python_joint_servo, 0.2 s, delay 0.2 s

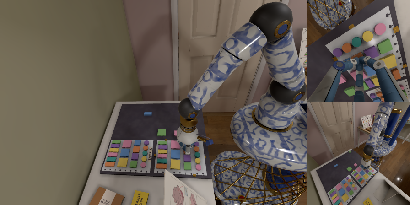R joints -22 28 -3 118 2 34 -13, 439 135 31, 1 0 -100, 86 51 1, 0, tips 0 -5 146, 7 3 146, -4 5 146. Torso joints 519. Base. Camera 473 565 715, 14 -72 -68, -99 -9 -11
arm.servo_j([-0.386, 0.488, -0.051, 2.059, 0.042, 0.591, -0.228])
arm.gripper.move(0.000)
arm.move_thumb(0.000, -0.005, 0.146)
arm.move_index(0.007, 0.003, 0.146)
arm.move_middle(-0.004, 0.005, 0.146)
torso.move(0.519)
base.move(0.000, 0.000, 0.000)

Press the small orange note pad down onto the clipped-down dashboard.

arm.servo_j([-0.373, 0.476, -0.052, 2.063, 0.041, 0.601, -0.240])
arm.gripper.move(0.027)
arm.move_thumb(0.000, 0.017, 0.132)
arm.move_index(-0.020, -0.012, 0.125)
arm.move_middle(0.022, -0.012, 0.124)
